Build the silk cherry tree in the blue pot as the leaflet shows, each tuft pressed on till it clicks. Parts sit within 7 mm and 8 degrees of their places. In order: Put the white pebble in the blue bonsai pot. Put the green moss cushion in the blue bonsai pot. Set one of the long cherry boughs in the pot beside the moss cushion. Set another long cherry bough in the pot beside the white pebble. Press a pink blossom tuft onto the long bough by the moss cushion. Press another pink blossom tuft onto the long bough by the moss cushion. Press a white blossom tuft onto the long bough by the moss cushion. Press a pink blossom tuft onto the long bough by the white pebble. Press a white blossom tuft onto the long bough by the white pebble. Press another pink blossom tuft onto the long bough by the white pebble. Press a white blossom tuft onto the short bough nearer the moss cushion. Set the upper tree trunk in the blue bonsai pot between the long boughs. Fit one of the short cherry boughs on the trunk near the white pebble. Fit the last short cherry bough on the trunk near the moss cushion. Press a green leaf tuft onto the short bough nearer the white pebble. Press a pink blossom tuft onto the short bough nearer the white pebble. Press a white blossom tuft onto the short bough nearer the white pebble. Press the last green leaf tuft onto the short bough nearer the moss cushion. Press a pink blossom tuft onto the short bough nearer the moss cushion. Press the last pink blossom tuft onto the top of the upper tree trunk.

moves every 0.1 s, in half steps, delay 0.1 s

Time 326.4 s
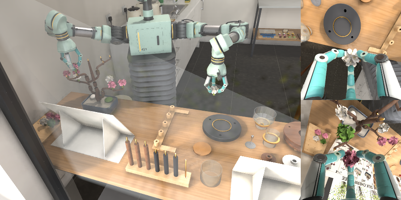C535 R389624512506600503594496466033t500474646i520512646m478512646e356589570 L571659488499600500409499458034t500525646i523488646m479488646e613605545

R502516503
R502510503
hold
hold
hold
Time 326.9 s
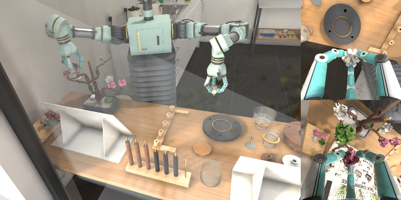C535 R390627513506600503594496466033t500474646i520512646m478512646e355591570 L571658488499600500409499458034t500525646i523488646m479488646e613605545

hold
R501504502
R501510502
R502516503
R502514503
R502510503
Rt499518492i483488490m521485488
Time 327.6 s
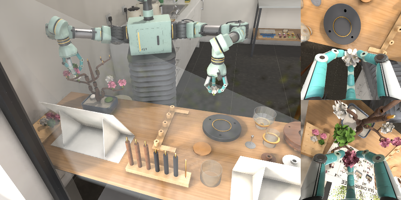C535 R390630512506600503594496466033t500474646i519512646m477512646e355592570 L571659488499600500409499458034t500525646i523488646m479488646e613605545

hold
hold
Rt500509496i491494496m511492495
R502502506t500500501i500500501m501500500
R502500506t500499500i501501500m499501500
R502498506t500498500i503501500m499501500
